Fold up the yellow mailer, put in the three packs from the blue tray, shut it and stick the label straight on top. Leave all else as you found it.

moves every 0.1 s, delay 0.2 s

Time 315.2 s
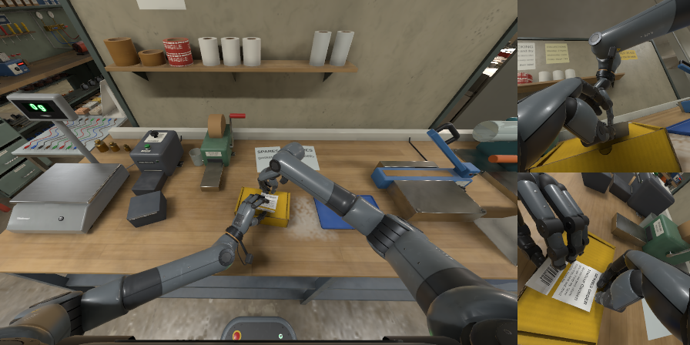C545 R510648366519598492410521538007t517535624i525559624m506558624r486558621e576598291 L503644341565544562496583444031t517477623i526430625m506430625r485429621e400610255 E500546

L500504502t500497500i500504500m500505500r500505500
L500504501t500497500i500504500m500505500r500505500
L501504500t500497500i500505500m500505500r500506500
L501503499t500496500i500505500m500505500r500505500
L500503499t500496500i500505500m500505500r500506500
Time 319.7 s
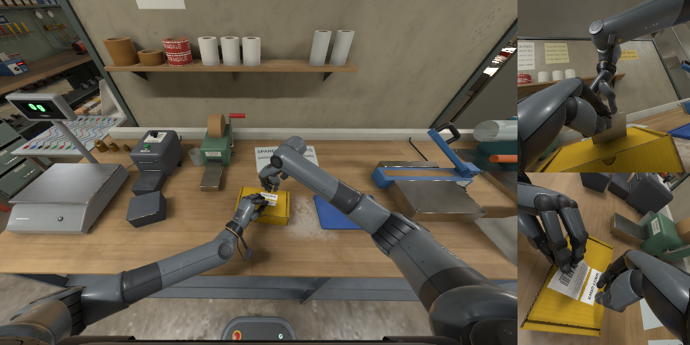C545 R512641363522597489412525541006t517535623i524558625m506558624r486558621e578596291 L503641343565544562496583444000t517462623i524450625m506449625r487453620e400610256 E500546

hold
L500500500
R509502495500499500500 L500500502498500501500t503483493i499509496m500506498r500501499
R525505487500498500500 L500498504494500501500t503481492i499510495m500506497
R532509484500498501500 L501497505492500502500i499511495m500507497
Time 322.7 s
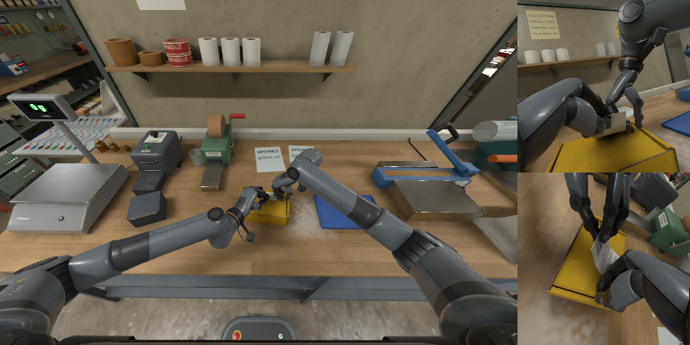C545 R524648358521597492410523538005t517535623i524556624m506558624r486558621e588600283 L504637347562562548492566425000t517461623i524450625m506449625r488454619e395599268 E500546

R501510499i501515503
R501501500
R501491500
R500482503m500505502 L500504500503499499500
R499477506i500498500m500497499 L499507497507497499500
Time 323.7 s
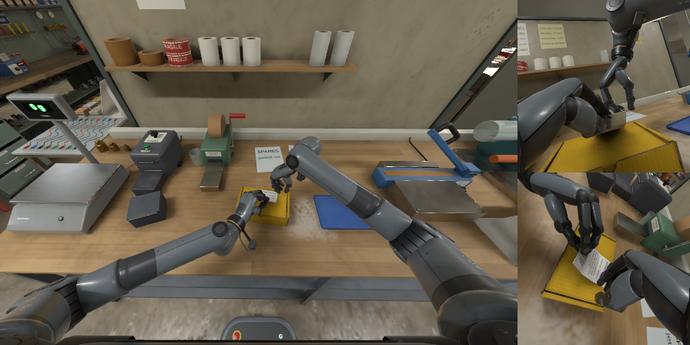C545 R522639361522597490411524538009t517535623i525562626m506559625r486558621e585596287 L504641346561555557496574433000t517461623i524450625m506449625r488454619e399608258 E500546

L500509495509497499500e513513486
R500500499 L501505495506498499500
hold
hold
hold
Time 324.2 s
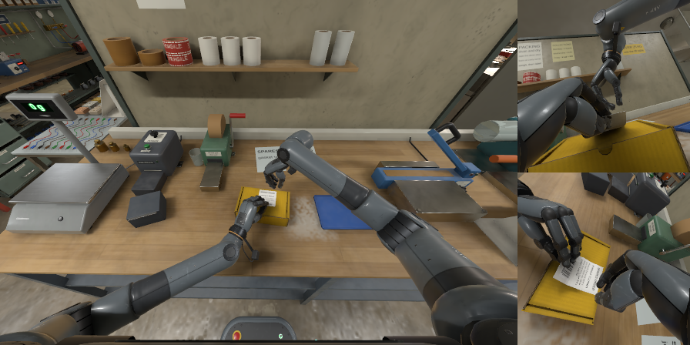C545 R516637364522597490411524538007t517535624i525558625m506558625r486558621e581594291 L504645344559545567501583444000t517461623i524450625m506449625r488454619e405615250 E500546

hold
hold
L501499499
L501499498
hold
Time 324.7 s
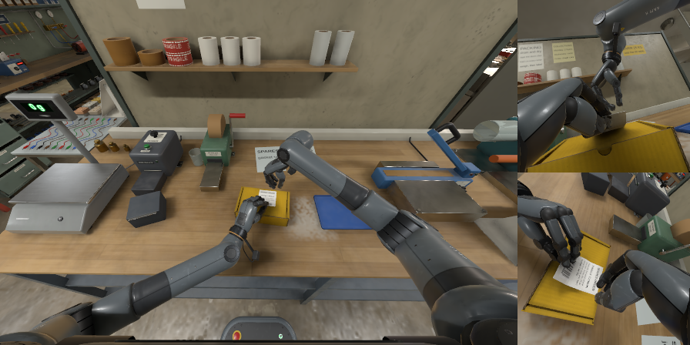C545 R516637364522597490411524538007t517535624i525558625m506558625r486558621e581594291 L504645344559544567502583444000t517461623i524450625m506449625r488454619e406615250 E500546

hold
R498502500
R488512497
R479523495
R484523496
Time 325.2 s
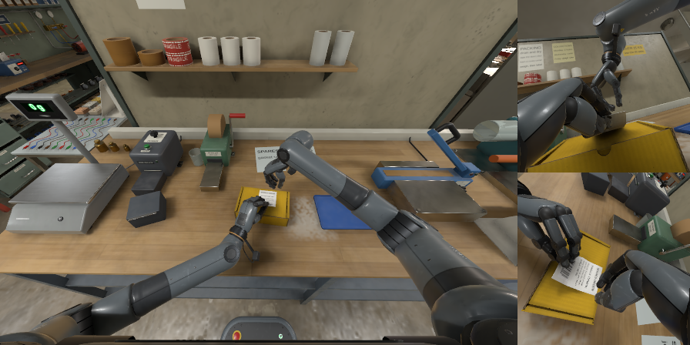C545 R516637364522597490411524538007t517535624i525558625m506558625r486558621e580595291 L504644343559544568502583444000t517461623i524450625m506449625r488454619e406615250 E500546

R493517498
R498512498
R500511499
R501511499 Lt504482493i499510496m500509495
R501512499
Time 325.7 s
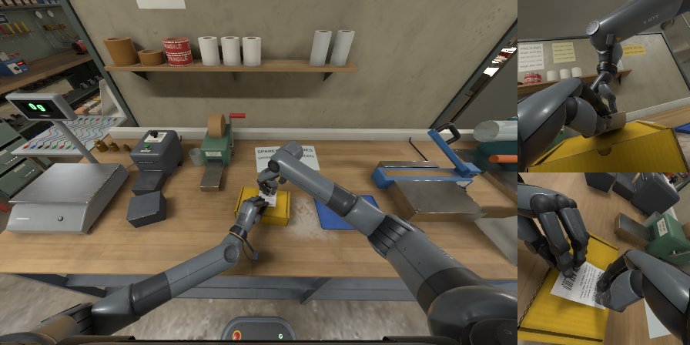C545 R510647363522597490411524538007t517535624i525558625m506558625r486558621e576598290 L504644343559544567502583444000t517461623i524450625m506449625r488454619e406615250 E500546

hold
R504510499i500505502
Ri501507502m500504502 L500500500
Ri501508503m500505503
Ri501509503
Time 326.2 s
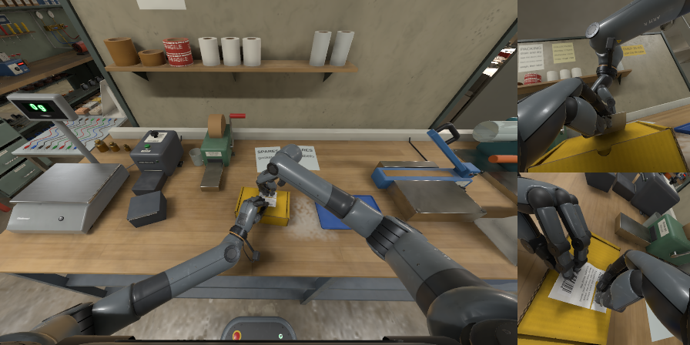C545 R509649363521597491410523538003t517535624i524553623m506555623r486558621e576599290 L504644344559544568502583444000t517461623i524450625m506449625r488454619e406615250 E500546

Ri501509503m500506503
Ri501510503m500506503 L500501501
Ri501511503m500507503
Ri501512504m500507504
Ri501512504m500507504
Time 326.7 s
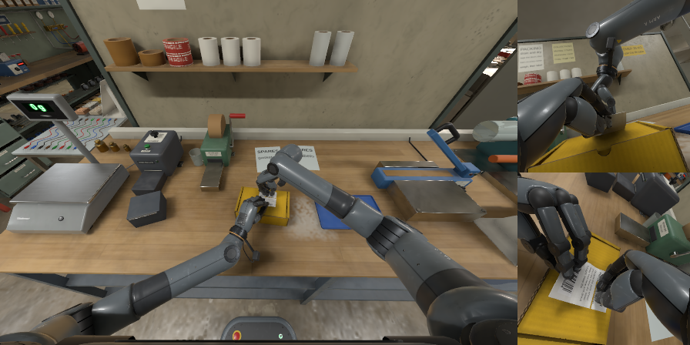C545 R509649363521597491410523538003t517535623i524554623m506556623r486558621e576599290 L504644344559544568501583444000t517461623i524450625m506449625r488454619e406615250 E500546

Ri501513504m500507504 L500501502
Rm500507504
Ri501514503m500508503
hold
Ri501515503 Lt503483493
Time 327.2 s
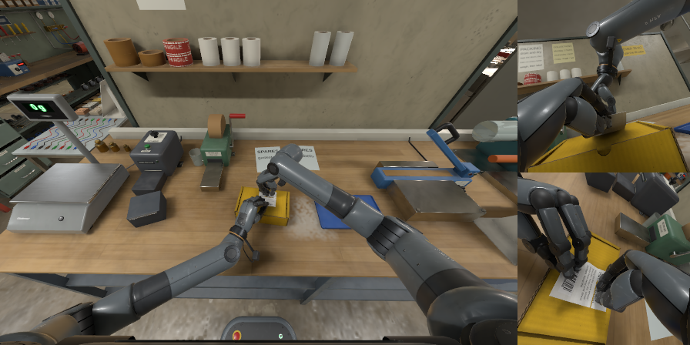C545 R509648363521597492410523538004t517535623i524555624m506557624r486558621e576599291 L504644344559544568501583444000t517461623i524450625m506449625r488454619e406615251 E500546

Ri501515504m500508504 Lt501492497i500505498m500504498
Lt500501500i500499500m500499500
Ri501515504 Lr500499500
Ri501516504 Lt500501500i500498500m500498500r500498500
R502512500 Lt500502500i500497500m500498500r500497500
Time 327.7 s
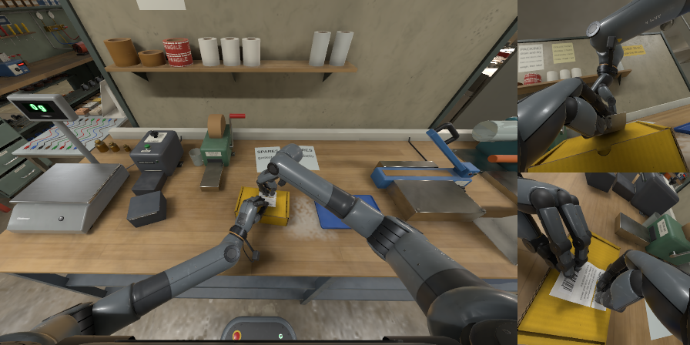C545 R509648363521597492410523538005t517535623i524556624m506558624r486558621e576599291 L504644344559544568501583444000t516463623i524449625m506449625r488454619e406616251 E500546

Lt500503500i500496500m500497500r500496500
Ri502517503 Lt501510500i501489500m500489500r499486501
Lt501512500i501489500
Ri502518503 Lt501511500r499488501
Lt502508500
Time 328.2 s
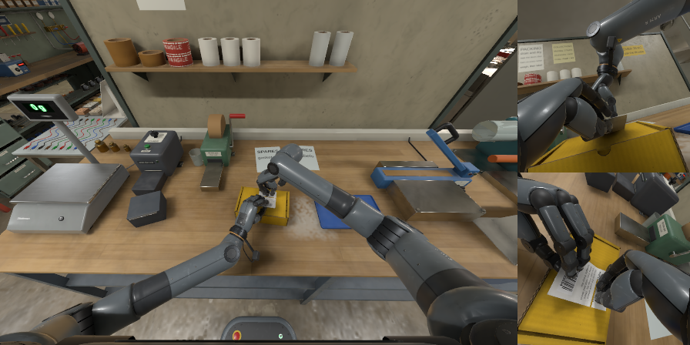C545 R509648364521597492410523538005t517535623i524556624m506558625r486558621e576599291 L504644344559544568502583444010t516469623i524442624m506441625r487445620e406616251 E500546

hold
Ri502519503 Lt502502500
Rm500508504 Lt502500500
Lt502499500
Lt502498500
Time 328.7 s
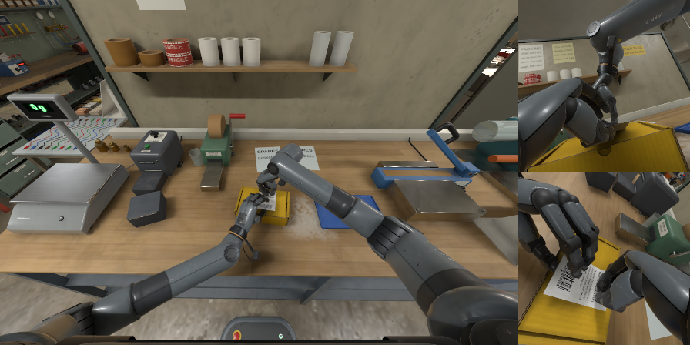C545 R509648363522597492410523538006t517535623i524557624m506558624r486558621e576599291 L504644344559544568501583444026t516478623i525436625m506436625r486436620e406615251 E500546

Ri502518504 Lt502497500
Lt502497500
Lt502497500r500499500
hold
Lt501498501
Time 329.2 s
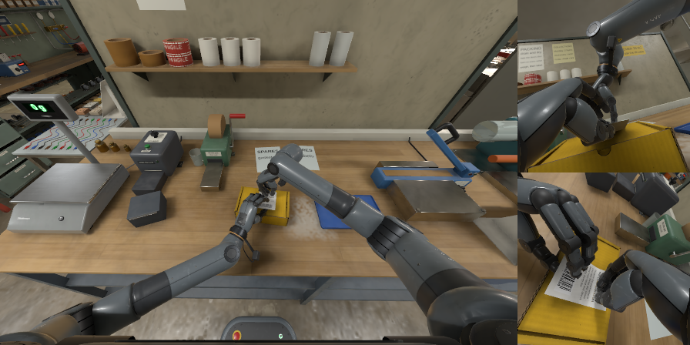C545 R509648364521597492410523538006t517535623i525558624m506558625r486558621e576599291 L504644344559544568501583444022t517475623i525436625m506436625r486436620e406616251 E500546

hold
L499501501
L498501498
L497500496
L495500493
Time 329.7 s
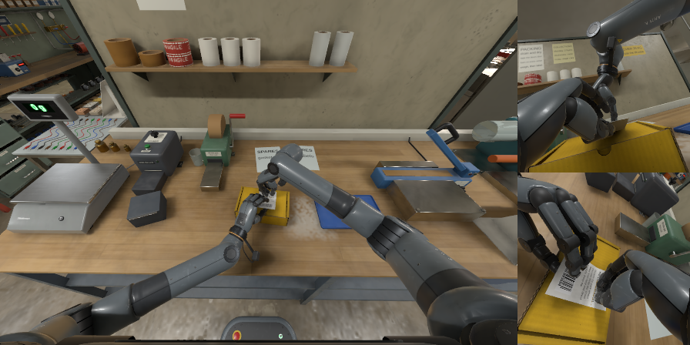C545 R509648364521597492410523538007t517535623i525558624m506558625r486558621e576599291 L504644344559544568501583444021t517473624i525436625m506436625r486435621e405615251 E500546

L493499490
L492499487t501499499
L491500489t499499499
L492500489t499498499
L491499487t499498500
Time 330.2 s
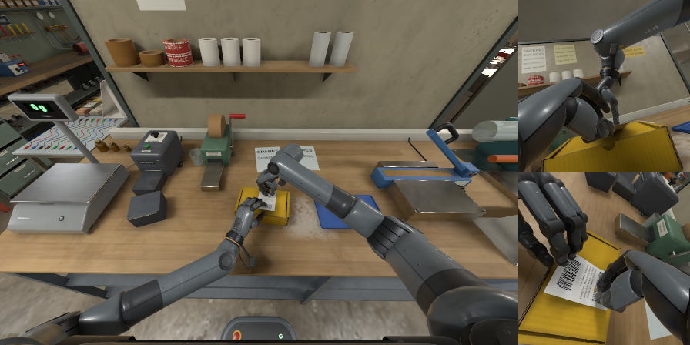C545 R509648364521597492410523538007t517535623i525559625m506558625r486558621e576599291 L501644339559544568502583444020t518473624i525436625m506436625r486435621e403614247 E500546

Rm500507503 L489497484
L491498487
Ri501517504 L496500496
Rm500507502
Ri501516504
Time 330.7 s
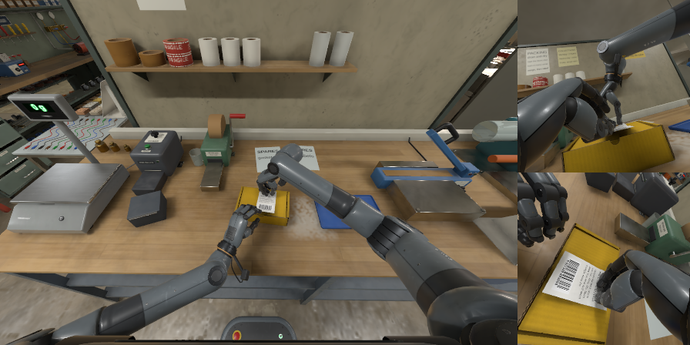C545 R509648364521597492410523538007t517535623i525559625m506558625r486558621e576599291 L496642330559544568502583444018t517471624i525436625m506436625r486435621e397611241 E500546

L500501503
R502508499m500505502 L491498500t500505500i500495500m500494499r500495500
R503499497i502518502 L476492496t500511500i501489500m500489499r499489500
R501493490499501499500m500502501 L466487493t500516500i501485500m500484500r499485500e473474491
R497491480m500498499 L464485491t500518500i502483500m500482500r498483500e472470492
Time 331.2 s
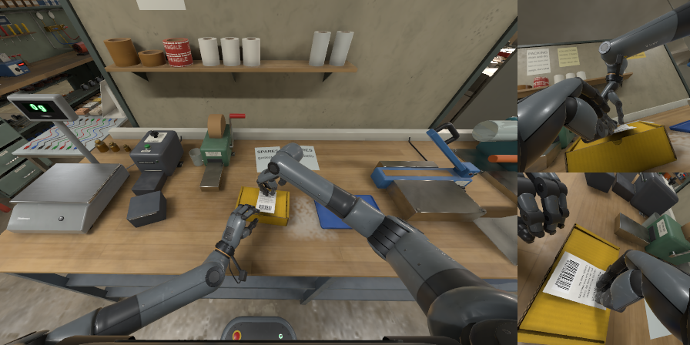C545 R509647363521597491410523538010t517535623i525560627m506563626r486558621e576598291 L493641329559544568502583444023t517473624i525433625m506434624r486433621e395610239 E500546

R496495477i500496499m500495498 L464484490t500517500i502484500m500484500r499484500
R498504481i499487497m500495498 L464484489
R499512489i499485497m500496499 L473489492
R500516497 L488496498m500498500
R500513501
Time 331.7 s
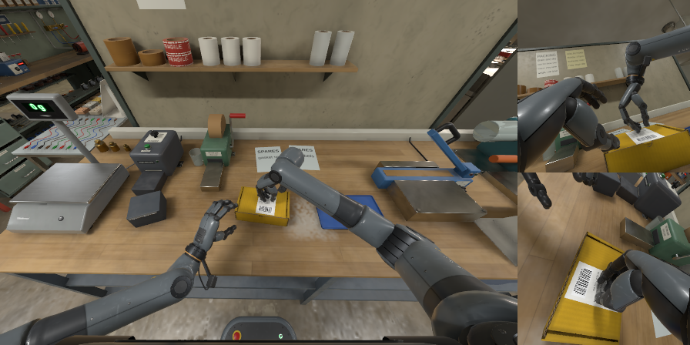C545 R509646354522597491411524539011t517535623i525565626m506560625r486558621e581601286 L474633324559545567501583444068t517495624i527411625m506411624r484411621e381594233 E500546

R502509500 L500501501
hold
hold
R504503499i500503501m500503501
R504495498i500504502
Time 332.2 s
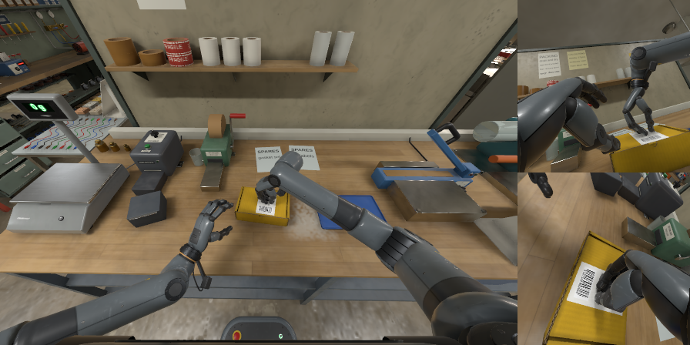C545 R508649353521597491411523539004t517535624i524556624m506556624r486558621e580602285 L472632323559544568502583444070t516497624i527410625m506410624r484410621e380591232 E500546

R501489492m500503501 L501500501
R497486482i500501500m500501500
R497494477i500499499m500499500
R498505482
R498512490i500499500
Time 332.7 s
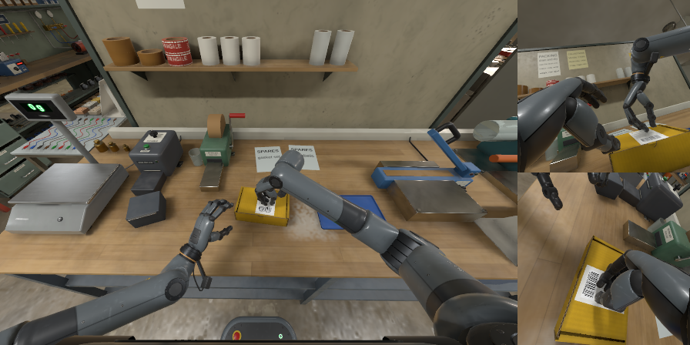C545 R508645347522597491411524539008t517535623i525559625m506559625r486558621e582602283 L472632323559545567502583444070t516497624i527410625m506410624r484410621e379591232 E500546

R499516497
R500513500
R501507499
Ri500503501
Ri500504501m500502501
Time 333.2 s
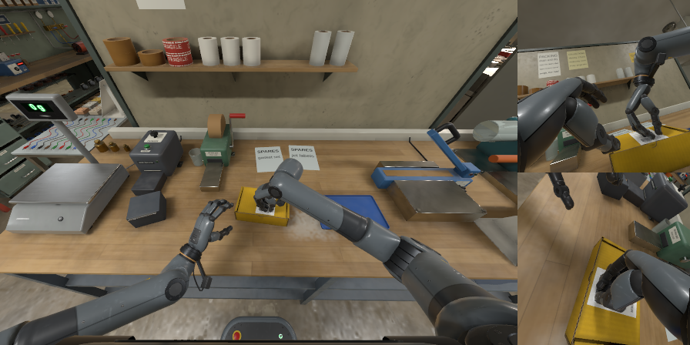C545 R507649344522597491411523539004t517535623i524555624m506556624r486558621e583604280 L472632323559544568502583444070t516497624i527410625m506410624r484410621e380591232 E500546

Rm500503501
Ri500505501
Rm500504501
Ri500506502
hold
Ri501506502m500504502
Ri501507502
L500501502
Ri501507503m500504502
Ri501508503
